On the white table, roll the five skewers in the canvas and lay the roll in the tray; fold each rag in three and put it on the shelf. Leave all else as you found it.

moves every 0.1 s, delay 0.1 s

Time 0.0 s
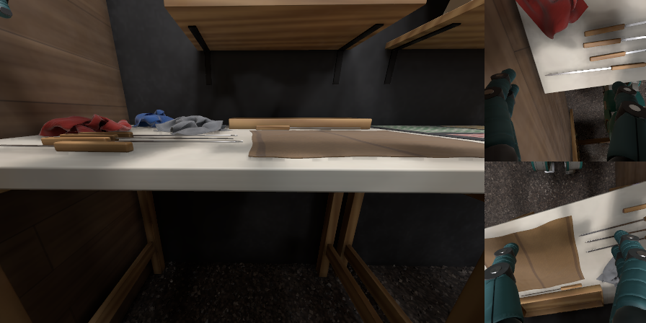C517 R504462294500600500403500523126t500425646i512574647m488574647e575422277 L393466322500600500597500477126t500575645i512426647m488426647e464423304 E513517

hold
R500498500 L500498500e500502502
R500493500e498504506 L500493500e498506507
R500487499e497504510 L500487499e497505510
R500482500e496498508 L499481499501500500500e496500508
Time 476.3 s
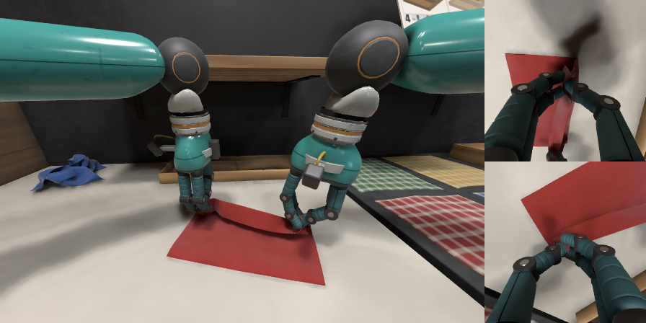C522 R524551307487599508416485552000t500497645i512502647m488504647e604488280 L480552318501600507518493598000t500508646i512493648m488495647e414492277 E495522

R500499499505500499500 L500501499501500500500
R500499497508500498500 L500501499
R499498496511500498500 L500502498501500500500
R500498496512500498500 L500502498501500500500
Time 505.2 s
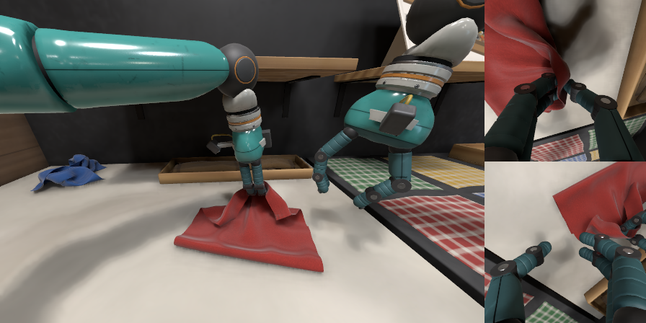C522 R539537306476597504418477553038t500472645i512527646m488527646e620478268 L509550330520596519517478596000t500505647i512495648m488494647e433495280 E495522

L501509506511500500500
L501510506508499501500
L500510506504499503500
L501508505502499502500
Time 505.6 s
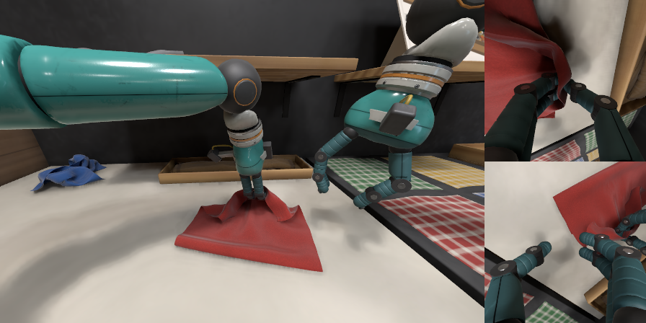C522 R539537306476597504418477553038t500472645i512527646m488527646e620478268 L509555333517593531517466593000t500505647i512495648m488494647e432498280 E495522

L500506503501499502500
hold
L500500501
hold
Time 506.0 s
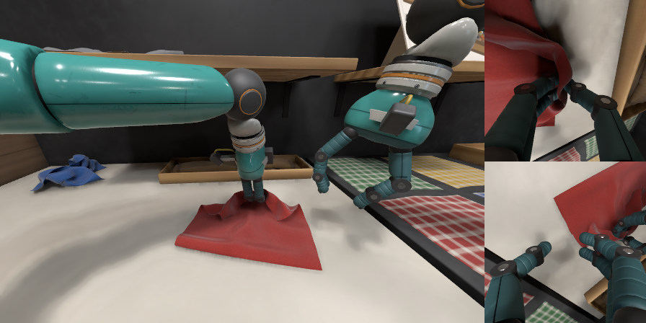C522 R539537306476597504418477553038t500472645i512527646m488527646e620478268 L509556334516594532516466593000t500505647i512495648m488494647e433498280 E495522

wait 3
L500499501t500490495i500509496m500506497
L501499503t500505498i500494498m500494499
L501499504t500519499i500479499m500480500
L501499504t500525499i500473499m500480500
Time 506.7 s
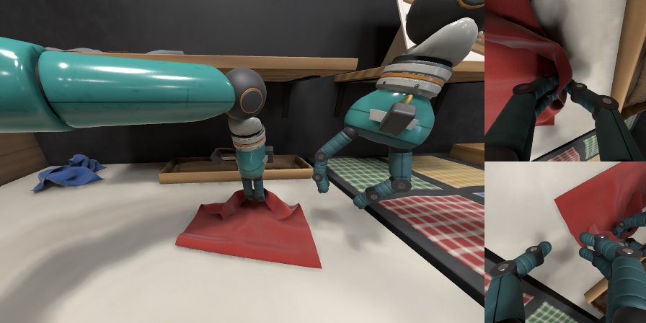C522 R539537306476597504418477553038t500472645i512527646m488527646e620478268 L509556335516594532516466593013t500515646i512485647m488484646e434498280 E495522

L500498504t500524500m500479500
L500498504t500513500m500488500
L500499503
L501499503
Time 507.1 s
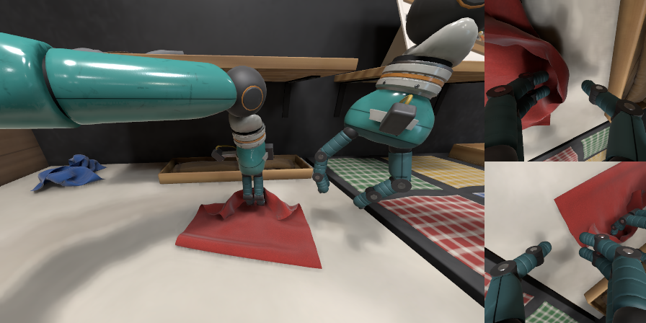C522 R539537306476597504418477553038t500472645i512527646m488527646e620478268 L509555337516594531516466593047t500532646i512469646m488469646e435497280 E495522

L501499504
L500499504
L500499504
L501498504
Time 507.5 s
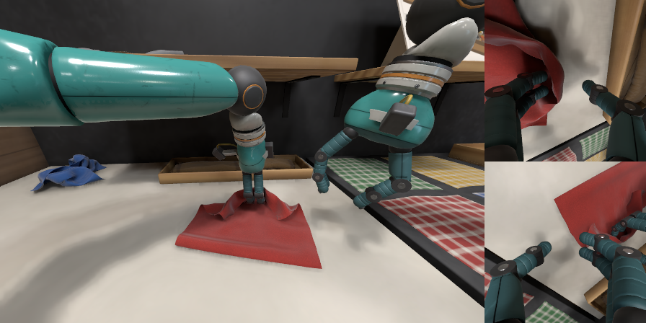C522 R539537306476597504418477553038t500472645i512527646m488527646e620478268 L510555338516594531516466593047t500532646i512468646m488469646e436496280 E495522

L501498504
L501498503
L500499502
hold
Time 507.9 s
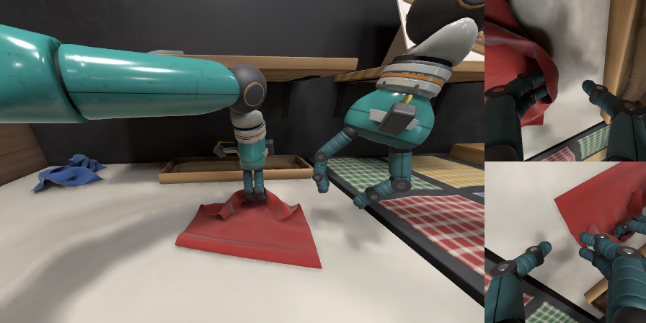C522 R539537306476597504418477553038t500472645i512527646m488527646e620478268 L510554340516594531516466593047t500532646i512468646m488469646e437496281 E495522

hold
L503501500
L506501500
L510500499
L513500499
